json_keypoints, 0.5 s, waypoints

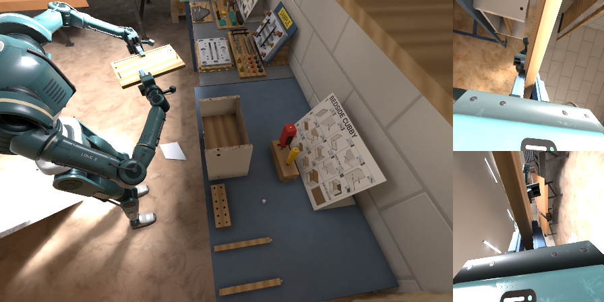R 403 96 1104, -13 99 -1, 1 -1 -100, 16. L 431 224 1104, 13 -99 1, -1 1 100, 16. Base. Camera 429 -762 1712, 22 49 -85, 92 -40 1
{"right": {"points": [418.4, -22.9, 1105.4, 403.2, 96.3, 1122.3, 403.4, 96.0, 1086.5]}, "left": {"points": [415.8, 343.0, 1102.2, 431.1, 224.2, 1121.5, 431.3, 223.8, 1085.7]}, "base": [0.0, 0.0, 0.000]}

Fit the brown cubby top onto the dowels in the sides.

{"right": {"points": [418.1, -23.1, 1106.3, 402.7, 96.0, 1115.2, 402.9, 95.9, 1095.2]}, "left": {"points": [415.6, 342.9, 1102.4, 430.8, 224.4, 1135.3, 431.3, 223.4, 1073.5]}, "base": [0.2, 0.1, 0.000]}
